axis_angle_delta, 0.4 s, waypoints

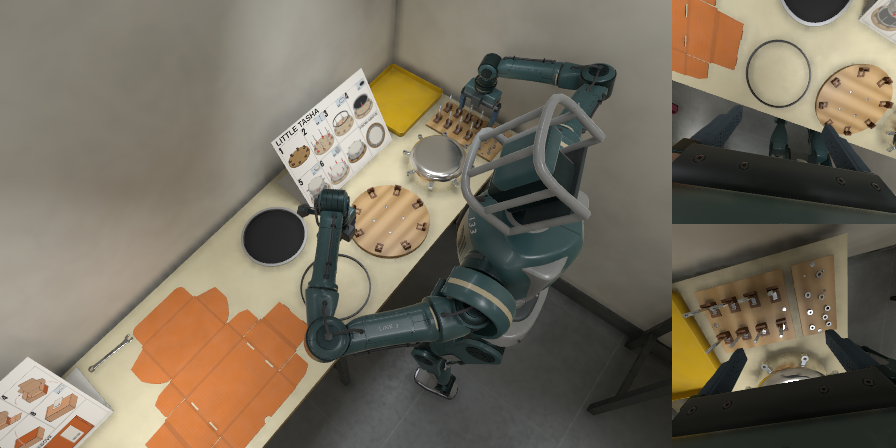R 311 -541 135, -1 1 -100, -99 15 1, 110. L 408 188 290, 0 0 -100, 0 -100 0, 110. Base. Camera 68 611 1381, 30 -38 -88, -84 -53 -6

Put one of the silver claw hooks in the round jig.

right position: 0.0 0.0 0.0; gripper: 9.6
left position: 0.7 1.3 -1.4; rotation: 0.00 0.00 -1.00 3.8
base: 0.0 0.0 0.0
